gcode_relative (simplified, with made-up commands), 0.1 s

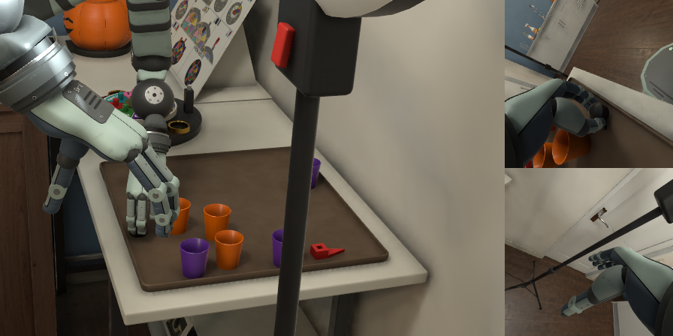R 425 -366 357, 0 0 -100, 100 0 0, 81, tips 13 -10 103, 18 89 104, 3 90 105, -11 90 102. L 334 169 25, 1 1 -100, -11 99 1, 22, tips 12 -18 104, 20 -54 105, 5 -52 105, -8 -34 53. Base. Camera 583 -974 707, -6 90 -44, 99 9 6

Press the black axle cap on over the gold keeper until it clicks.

T2 G91 G1 X1.4 Y3.3 Z12.0 A0.0 B0.0 C0.8 S7.4
